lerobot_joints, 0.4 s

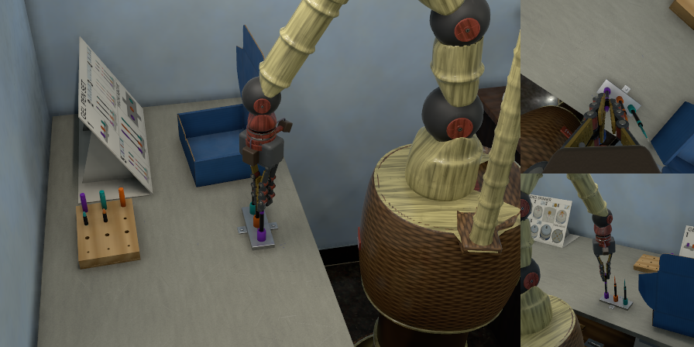R joints -6 6 25 120 1 29 -48, 441 46 137, 0 0 -100, 81 -59 0, 8. Torso joints 249. Base. Camera 367 1310 1193, 5 -79 -61, -100 -6 0
{"j1.pos": -6.1, "j2.pos": 5.6, "j3.pos": 24.7, "j4.pos": 120.2, "j5.pos": 0.6, "j6.pos": 29.3, "j7.pos": -48.5, "grip.pos": 6, "t1.pos": 249.2, "forward.pos": 0.0, "left.pos": 0.0, "turn_left.pos": 0.0}

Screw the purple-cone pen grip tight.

{"j1.pos": -6.3, "j2.pos": 5.4, "j3.pos": 25.3, "j4.pos": 120.2, "j5.pos": 0.1, "j6.pos": 28.8, "j7.pos": 7.3, "grip.pos": 5, "t1.pos": 249.0, "forward.pos": 0.0, "left.pos": 0.0, "turn_left.pos": 0.0}
